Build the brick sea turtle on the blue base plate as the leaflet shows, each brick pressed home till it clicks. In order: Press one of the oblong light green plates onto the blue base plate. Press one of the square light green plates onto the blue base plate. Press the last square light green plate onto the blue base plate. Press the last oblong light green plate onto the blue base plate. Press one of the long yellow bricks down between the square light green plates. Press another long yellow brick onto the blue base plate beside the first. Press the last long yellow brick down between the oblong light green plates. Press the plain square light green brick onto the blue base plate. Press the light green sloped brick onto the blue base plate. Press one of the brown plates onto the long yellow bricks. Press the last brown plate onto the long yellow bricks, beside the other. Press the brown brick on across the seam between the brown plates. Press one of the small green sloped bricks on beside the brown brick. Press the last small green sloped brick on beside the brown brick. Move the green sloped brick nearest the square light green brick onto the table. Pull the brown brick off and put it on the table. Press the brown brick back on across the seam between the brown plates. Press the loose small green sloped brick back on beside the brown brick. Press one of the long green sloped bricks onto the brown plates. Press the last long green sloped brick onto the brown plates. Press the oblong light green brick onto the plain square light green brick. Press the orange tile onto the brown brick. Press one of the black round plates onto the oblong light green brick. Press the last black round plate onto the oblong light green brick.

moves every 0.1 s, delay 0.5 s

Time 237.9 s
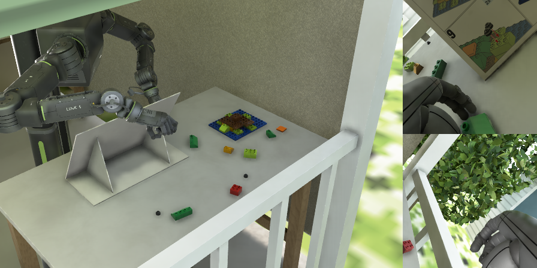C533 R477700552534594499594466499015t514520591i514559591m505537562r492534555l483533550e366670538 L457764675500600500437500578045t513490604i520432605m505432605r492466555l482467550e434703766

Lt500496500i500504500m500505500
Lt500496500i500504500m500505500
Lt500496500i500504500m500505500
Lt500501500i500504500m500505500
Lt500499500i500499500m500501500
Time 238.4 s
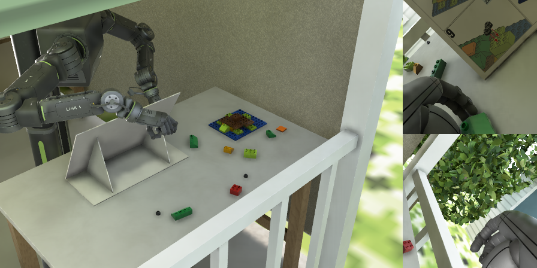C533 R477700552534594499594466499015t514520591i514559591m505537562r492534555l483533550e366670538 L457764675500600500437500578037t513486604i520436605m505436605r492466555l482467550e434703766

Lt501488497i500504499m500505498r500500499l500500499
Lt502475493i499509497m500509496r500500497l500500498
Lt502470489i499514496m499513494
Lt502472490m499514494l500500498
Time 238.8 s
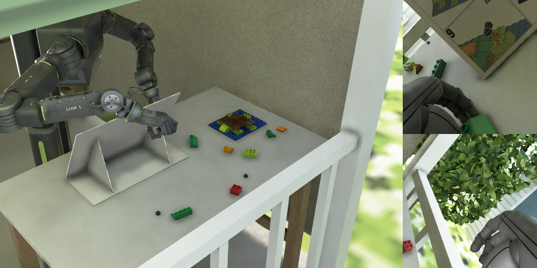C533 R477700552534594499594466499015t514520591i514559591m505537562r492534555l483533550e366670538 L457764675500600500437500578029t513483605i520441605m505441606r492466555l482467550e434703766

Lt502472490i498515496m499515494r500500498l501500498
Lr500500498
Lr500500498l500500498
hold
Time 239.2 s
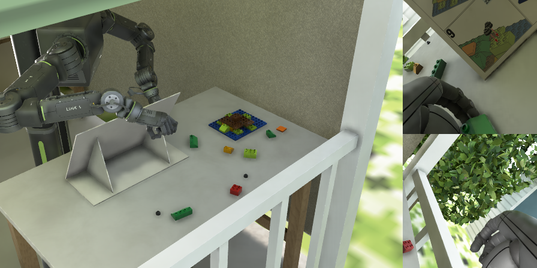C533 R477700552534594499594466499015t514520591i514559591m505537562r492534555l483533550e366670538 L457764675500600500437500578026t513481604i520442605m505442605r492466554l482467549e434703766

Li499514496r500500498l500500498
hold
hold
L500500500t502471490r500499498l500499499
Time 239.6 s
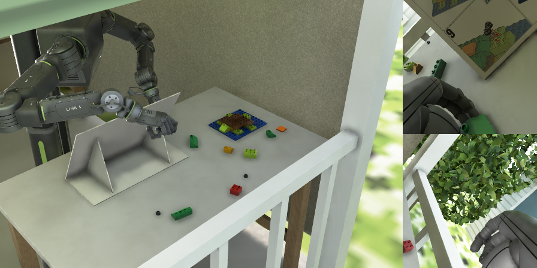C533 R477700552534594499594466499015t514520591i514559591m505537562r492534555l483533550e366670538 L457764675500600500437500578025t513481604i519442605m504442605r492466551l483467547e434703766

hold
L500500500
hold
hold
L499485501r499499499l500499499
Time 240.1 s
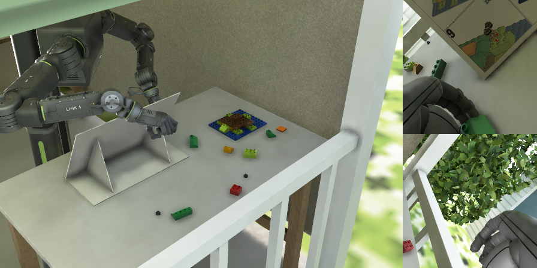C533 R477700552534594499594466499015t514520591i514559591m505537562r492534555l483533550e366670538 L457764675500600500437500578025t513481604i520442605m504442605r492466549l482466544e434703766

L499471501
L499463501e509483505
L499467500
L499478501
hold
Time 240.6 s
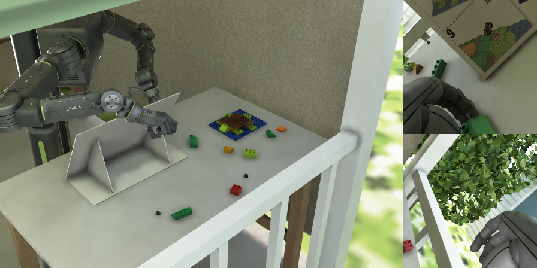C533 R477700552534594499594466499015t514520591i514559591m505537562r492534555l483533550e366670538 L457764674500600500437500578025t513481604i520442605m504442605r492465548l482466544e434704766

hold
hold
hold
B503502497
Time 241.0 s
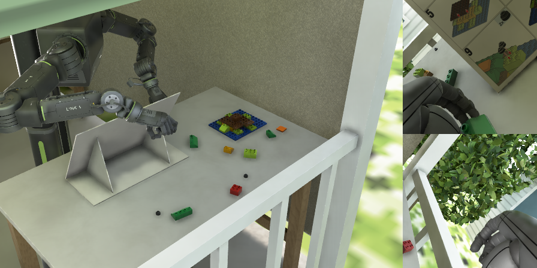C533 R477700552534594499594466499015t514520591i514559591m505537562r492534555l483533550e366670538 L457752674500600500437500578025t513481604i520442605m504442605r491465547l482465543e437698768

B511508490
L500500501 B522516479
B534524468
B543530461
B548534456
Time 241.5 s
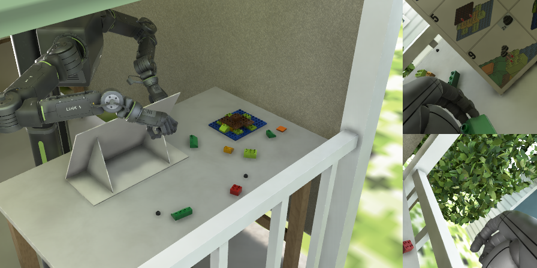C533 R477700552534594499594466499015t514520591i514559591m505537562r492534555l483533550e366670538 L457751675500600500437500578025t513481604i520442605m504442605r491465547l482465543e437698768

B549534455
B546532457
B541529462
B533523469
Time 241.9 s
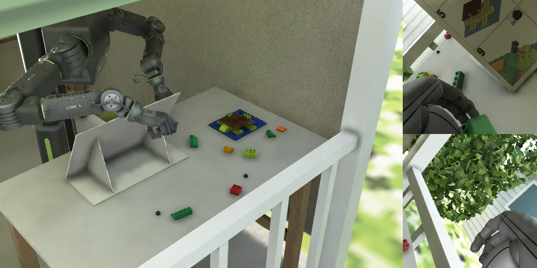C533 R478700552534594497594466492015t514520591i514559591m505537562r492534555l483533550e369670549 L468751676500600500443500582025t513481604i520442605m504442605r491465547l482465543e460698771

B522516479
B510507491
hold
hold
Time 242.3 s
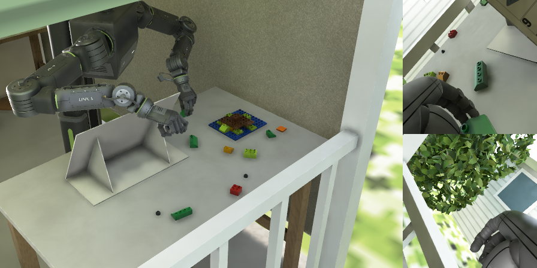C533 R486700553533594492592466480015t514520591i514559591m505537562r492534555l483533550e375670563 L491752677500600500454500589025t513481604i520442605m504442605r491465547l482465543e493698772

hold
hold
hold
hold
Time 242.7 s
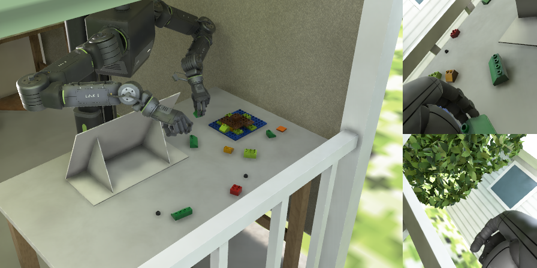C533 R488700554532594491591466475015t514520591i514559591m505537562r492534555l483533550e376670568 L500752677500600499459500591025t513481604i520442605m504442605r491465547l482465543e503698772

hold
hold
hold
hold
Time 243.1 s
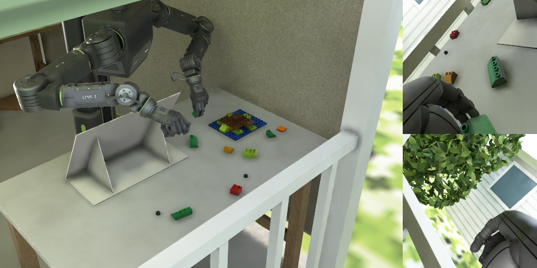C533 R487700553533594491591466475015t514520591i514559591m505537562r492534555l483533550e377670567 L499751676500600500459500591025t513481604i520442605m504442605r491465547l482465543e503698772

hold
L507488500500499500500
L518478498500497500500
L537478495500492500500
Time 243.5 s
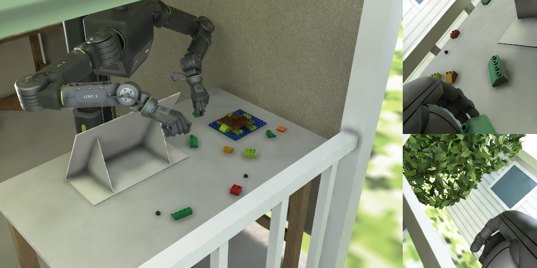C533 R487700553533594491591466475015t514520591i514559591m505537562r492534555l483533550e377670567 L499751676500600500459500591025t513481604i520442605m504442605r491465547l482465543e503698772

L555487492500487500500
L566496490500483500500
L567501490500482500500e512497481
L554506492500485499500e510499482
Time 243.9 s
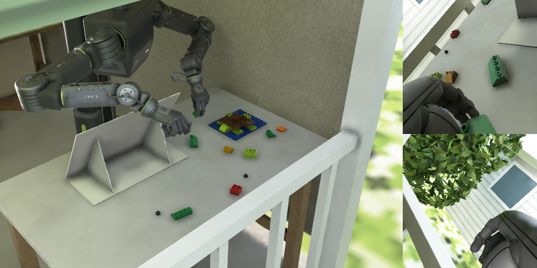C533 R487700553533594491591466475015t514520591i514559591m505537562r492534555l483533550e377670567 L500750676500600500459500591025t513481604i520442605m504442605r491465547l482465543e503697772

L538509494500490499500
L521509497
L510505499m500514495r500499500
L503502501499499499500
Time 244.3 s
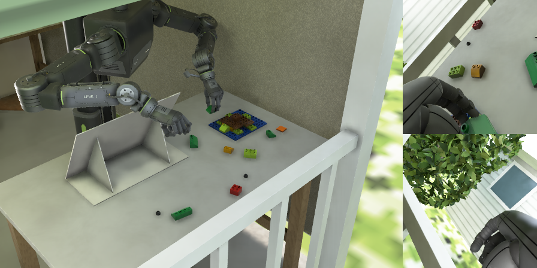C533 R487700553533594491591466475015t514520591i514559591m505537562r492534555l483533550e377670567 L517745673499600500447500585025t513481604i520442605m504442605r491465547l482465543e507694769

hold
L500500501
hold
hold
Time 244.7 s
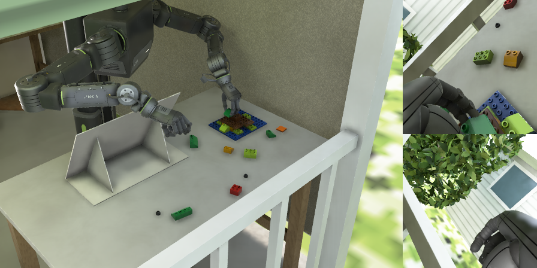C533 R487700553533594491591466475015t514520591i514559591m505537562r492534555l483533550e377670567 L532748671499600500436499576025t513481604i520442605m504442605r491465547l482465543e510693763

L497502501499499499500
L496503501499498498500
L496505501
L498505501
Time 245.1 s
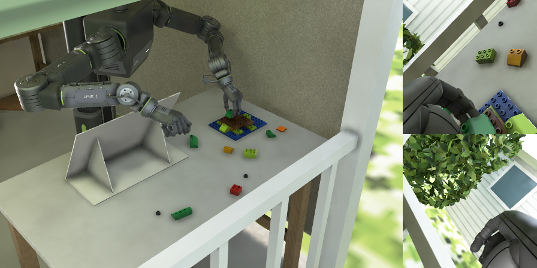C533 R487700553533594491591466475015t514520591i514559591m505537562r492534555l483533550e377670567 L534748670500600500435500576025t513480604i520442605m505442605r491464547l482465543e510694763

L499507501
L499508501
L499509501
L499509501
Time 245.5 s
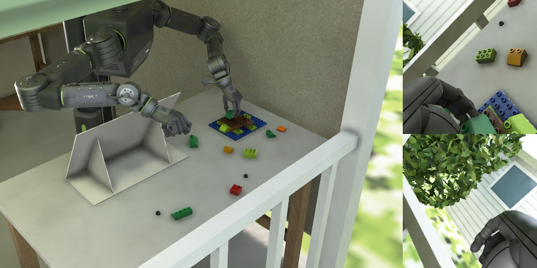C533 R487700553533594491591466475015t514520591i514559591m505537562r492534555l483533550e377670567 L533749670502600499434502575025t513480604i520442605m505442605r491464547l482465543e509695763

L499507501
L499506501
L500504502t502472490i498515495
L501502502
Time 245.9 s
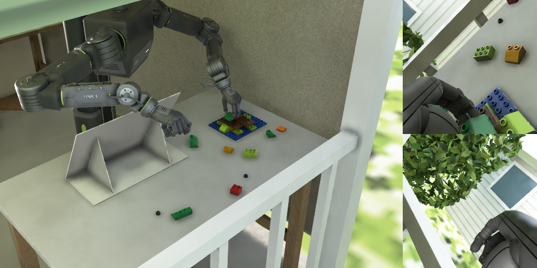C533 R487700553533594491591466475015t514520591i514559591m505537562r492534555l483533550e377670567 L533752670502600499434502575025t513480604i520442605m505442605r491464547l482465543e509697763

hold
L501500502
L500501502
hold
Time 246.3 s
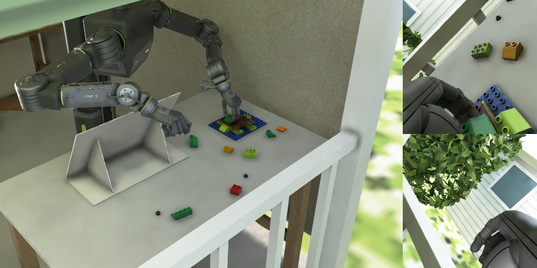C533 R487700553533594491591466475015t514520591i514559591m505537562r492534555l483533550e377670567 L533755670502600499434502575025t512480604i520442605m505442605r491464547l482465543e508698763

L500501501
L501501500
L500502501
L499502501
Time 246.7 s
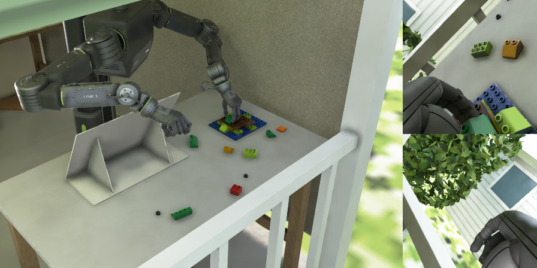C533 R487700553533594491591466475015t514520591i514559591m505537562r492534555l483533550e377670567 L533755671502600499434502575025t512481604i519442605m505442605r491464547l482465543e508698763

L499504502
L499507502
L499509502
L499510502
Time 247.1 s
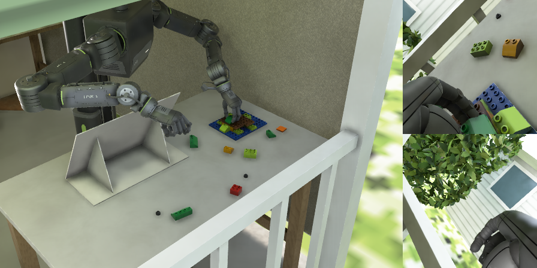C533 R487700553533594491591466475015t514520591i514559591m505537562r492534555l483533550e377670567 L533756671502600499434502575025t512481604i519442605m505442605r491464547l482465543e508698763

hold
hold
L499503501t502478493i499511497m500511496
L499499501500500500500t501492499i500504499m500504499
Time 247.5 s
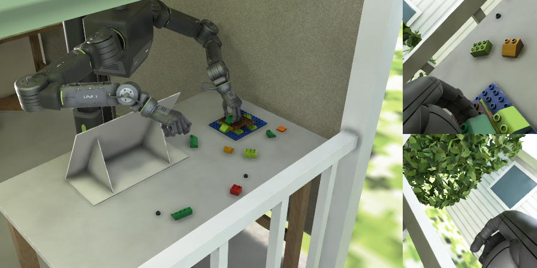C533 R487700553533594491591466475015t514520591i514559591m505537562r492534555l483533550e377670567 L533757671502600499434502575025t512480604i519442605m505442605r491464547l482465543e508699763

L499499501t500501500i500499500m500499500
L499499501t500501500i500499500
L499499501t500501500i500498500m500498500
L499498501t500501500i500498500m500498500
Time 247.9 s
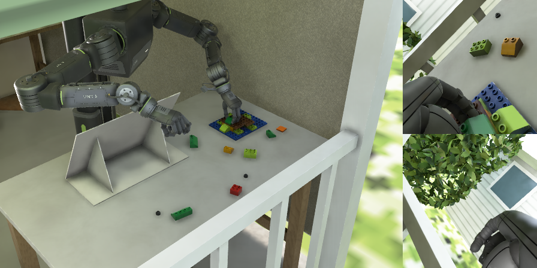C533 R487700553533594491591466475015t514520591i514559591m505537562r492534555l483533550e377670567 L533757671502600499434502575025t512481604i519442605m505442605r491464547l482465543e508699763

L499498501t500505500i500495500m500495500r500501501l500501501
L500495501t500504500r500500503l500500502
L505483499500502500500t501502500i501498500r500501504l500501503
L513471497500506500500t501501500i501498500m500497500r500503504l501502504
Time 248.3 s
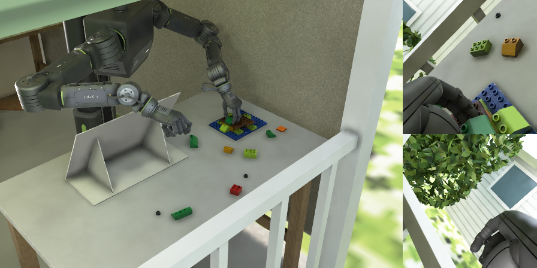C533 R487700553533594491591466475015t514520591i514559591m505537562r492534555l483533550e377670567 L533757671502600499434502575030t512483604i519440605m505440605r491464547l482465543e508699763

L530472491501515501500t500503500i501496500m501495500r500502505l501502504e518472490
L547482486502523502500t500503500l500500502e523468479
L560492482501527502500r500499503l500500502
L566498480500526501500r500500502
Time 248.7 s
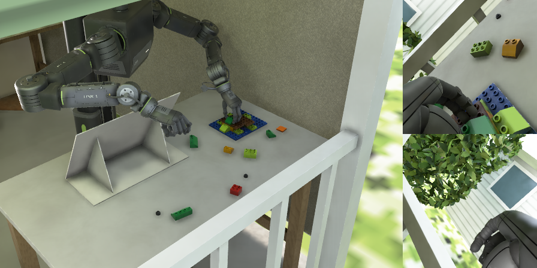C533 R487700553533594491591466475015t514520591i514559591m505537562r492534555l483533550e377670567 L534755670502600499434502575038t512487604i519436605m505436605r491464550l481465545e508698763

L569504479499518500500r500500501
L567512480499510499500l501500501
L549522485
L528529492
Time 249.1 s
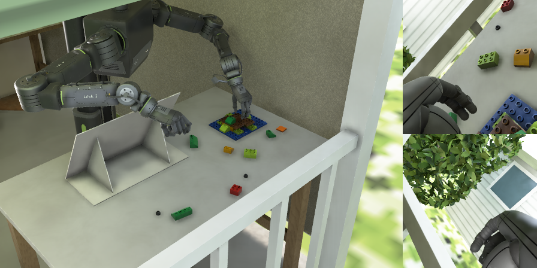C533 R487700553533594491591466475015t514520591i514559591m505537562r492534555l483533550e377670567 L545748667500600501450499586044t512489604i520432605m506431605r491467554l482467548e513691760

L510523498
L503512501
hold
hold
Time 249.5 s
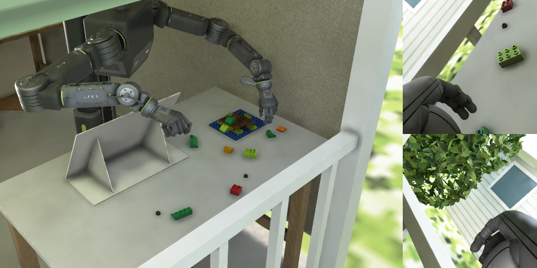C533 R487700553533594491591466475015t514520591i514559591m505537562r492534555l483533550e377671567 L571751659499600500469499595045t512490604i520432605m506431605r491466555l482467550e519689736

hold
L499511500
L499521500
L499523500
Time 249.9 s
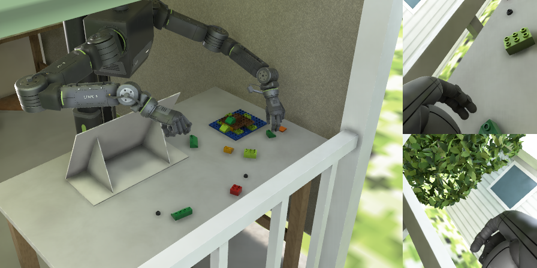C533 R487700553533594491591466475015t514520591i514559591m505537562r492534555l483533550e377671567 L574757658500600500469500595045t512490604i520432605m506431605r491466555l482467550e517692730

L499517500
L499508501
hold
hold
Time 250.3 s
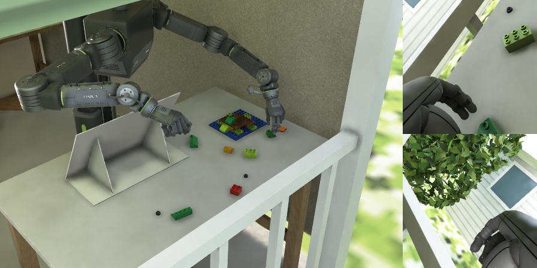C533 R487700553533594491591466475015t514520591i514559591m505537562r492534555l483533550e377671567 L574760658500600500469500595045t512490604i520432605m506431605r491466555l482467550e516694728

hold
hold
Lt500495500i500505500m500505500
hold
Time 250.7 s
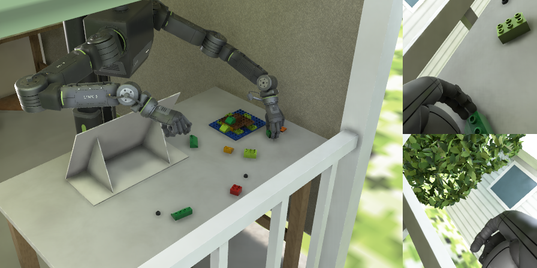C533 R487700553533594491591466475015t514520591i514559591m505537562r492534555l483533550e377671567 L574765658500600500469500595045t512490604i520432605m506431605r491466555l482467550e515696725

Lt500495500i500505500m500505500
Lt500496500i500504500m500506500
Lt500496500i500504500m500505500
Lt500496500i500504500m500506500
Lt500496500i500504500m500506500
Lt500501500i500504500m500501500
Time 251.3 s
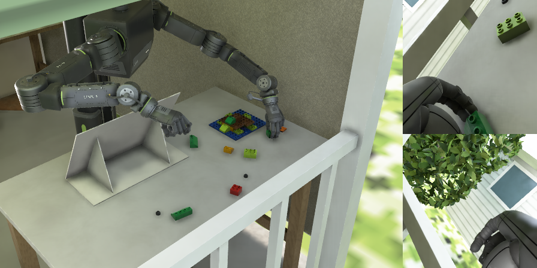C533 R487700553533594491591466475015t514520591i514559591m505537562r492534555l483533550e377671567 L574765658500600500469500595036t513485604i520437605m506436605r491466555l482467550e515696725

Lt500494499i499502500m499503499
Lt501482495i499506498m499508496r500500498l500500498
Lt503471491i498511497m499513495
Lt503470489i498513496m500514494r500500497
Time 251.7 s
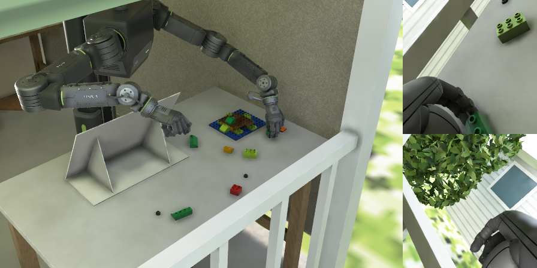C533 R487700553533594491591466475015t514520591i514559591m505537562r492534555l483533550e377671567 L574765658500600500469500595029t513483605i520440605m506441606r491466555l482467550e515696725

Li498514496m500515494l501500498
Lr500500498
Lr500500498l501500498
Lr500500498l500500498
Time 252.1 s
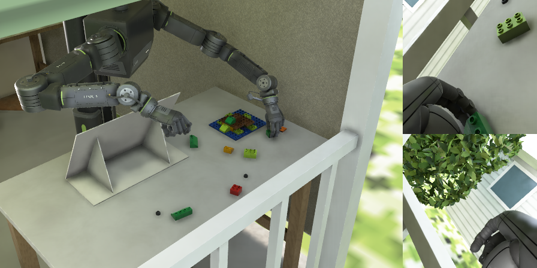C533 R487700553533594491591466475015t514520591i514559591m505537562r492534555l483533550e377671567 L574765658500600500469500595026t513481604i520442605m505442605r491466554l482467548e515696725

hold
Lr500500498l500500498
L499490501
L499473501e507485513
L492457507r500499498l500499499e511476532
L479448517
L464456530500496500500
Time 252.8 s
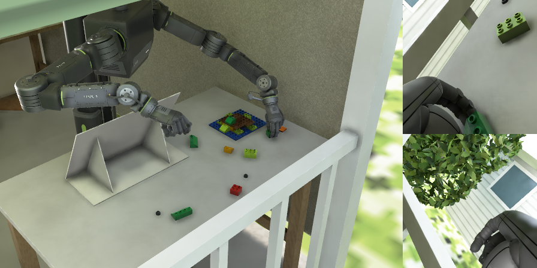C533 R487700553533594491591466475015t514520591i514559591m505537562r492534555l483533550e377671567 L574765658500600500469500595025t513480604i519442605m506442605r492467550l482467545e515696725

L452472540500487500500
L445490544500479501500
L444501544500474502500
L451507537499475502500
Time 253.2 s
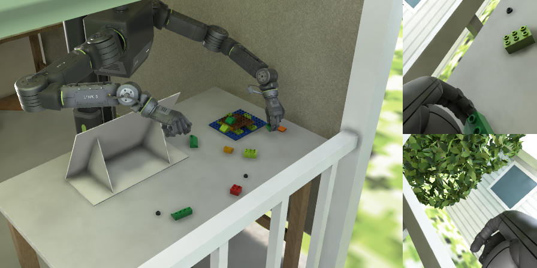C533 R487700553533594491591466475015t514520591i514559591m505537562r492534555l483533550e377670567 L572753659501600500469500595025t513480604i519442605m506442605r492466548l482466543e518690736

L465512527499480501500
L478513517499488501500
L488510509
L494505504
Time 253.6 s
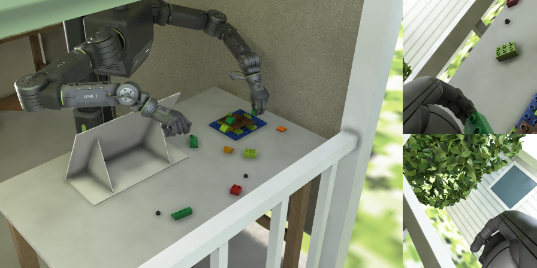C533 R487700553533594491591466475015t514520591i514559591m505537562r492534555l483533550e376670567 L557746672501600501453500588025t513480604i519442605m506442605r492466548l482466543e517684755

L498502502
Lt501472490i499514496r500499499l500499499
hold
hold
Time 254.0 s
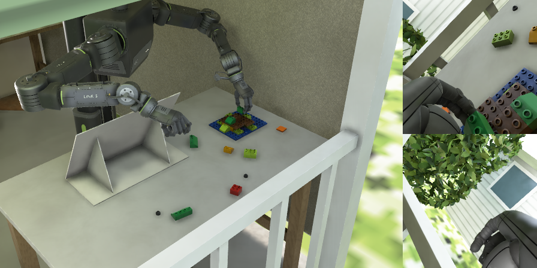C533 R487700553533594491591466475015t514520591i514559591m505537562r492534555l483533550e377670567 L545750681500600500435500576025t513480604i519442605m506442605r492466548l482466543e509688769

L500500502499500500500
L501500502498500500500
L500503502
L500506502
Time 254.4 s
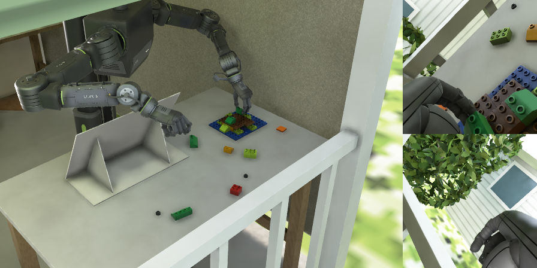C533 R487700553533594491591466475015t514520591i514559591m505537562r492534555l483533550e377670567 L544751681500600500435500576025t512480604i520442605m506442605r492465547l482465542e509688769

L499508501
L499508501
L499507501t504472490r499499500
L499506501
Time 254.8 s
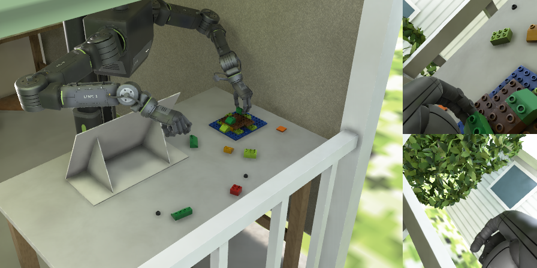C533 R487700553533594491591466475015t514520591i514559591m505537562r492534555l483533550e377670567 L545751681500600499435501576025t511480604i520442605m506442605r492465547l482465542e509688770

L499504500
L498502499
L498501499
hold
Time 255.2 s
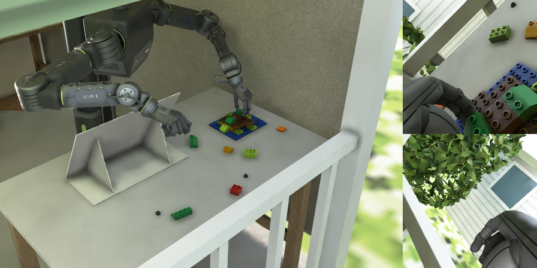C533 R487700553533594491591466475015t514520591i514559591m505537562r492534555l483533550e377670567 L545754681500600498435501576025t511480604i520442605m506442605r492465547l482465542e508690770

L498501501
hold
L499501501
L500501500
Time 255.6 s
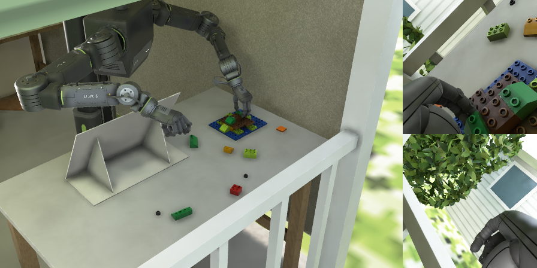C533 R487700553533594491591466475015t514520591i514559591m505537562r492534555l483533550e377670567 L544756681500600498435501576025t512480604i520442605m506442605r491464547l482465542e508691769

L500502500
L500503500
L499505501
L499507501
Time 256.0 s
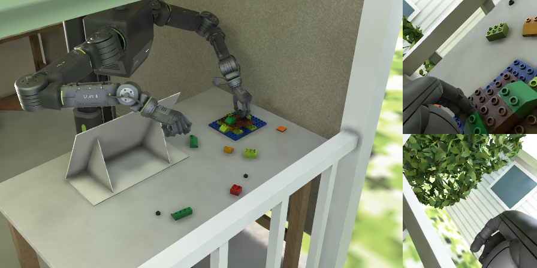C533 R487700553533594491591466475015t514520591i514559591m505537562r492534555l483533550e377670567 L544756681500600498435501576025t512480604i520442605m506442605r491464547l482465542e508691769

L499509501
L499511501
L499511501
hold
hold
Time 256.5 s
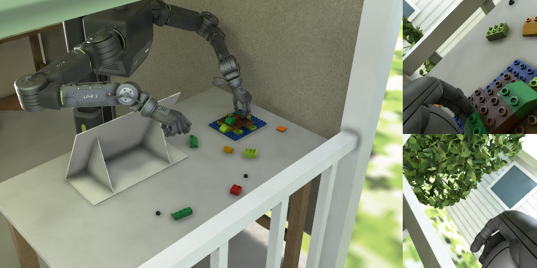C533 R487700553533594491591466475015t514520591i514559591m505537562r492534555l483533550e377670567 L544756681500600498435501576025t512480604i520442605m506442605r491464547l482465542e508691769

L499503501
L499496501500500500500
L499495501
hold
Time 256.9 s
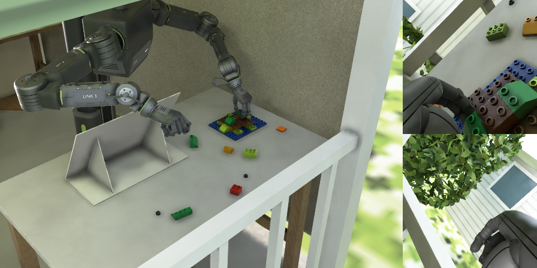C533 R487700553533594491591466475015t514520591i514559591m505537562r492534555l483533550e377670567 L544757681500600498435502576025t512481604i520443605m506443605r491464547l482465542e508691769

hold
hold
hold
hold
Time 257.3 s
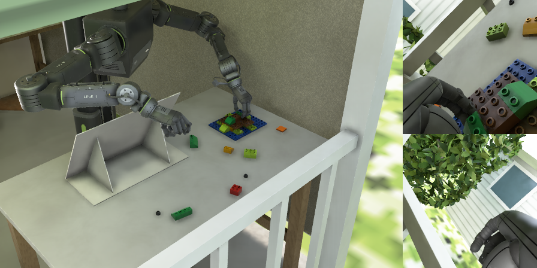C533 R487700553533594491591466475015t514520591i514559591m505537562r492534555l483533550e377670567 L544756681500600498435501576025t512481604i520442605m506442605r491464547l482465542e508691769

L500500501500499501500
L501499501500498501500
L501500501499498501500
hold
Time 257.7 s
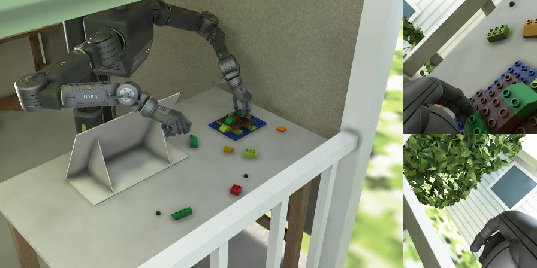C533 R487700553533594491591466475015t514520591i514559591m505537562r492534555l483533550e377670567 L544755681500600498435502576025t512481604i520442605m506442605r491464547l482465542e508691769

L498501500
L497501499
hold
hold
L498501501
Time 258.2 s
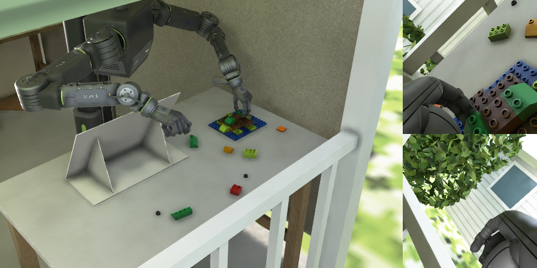C533 R487700553533594491591466475015t514520591i514559591m505537562r492534555l483533550e377670567 L544755681499600497433501574025t512481604i520442605m506442605r491464547l482465542e508691769

hold
L499502501e503498497
L500501500
L500502500
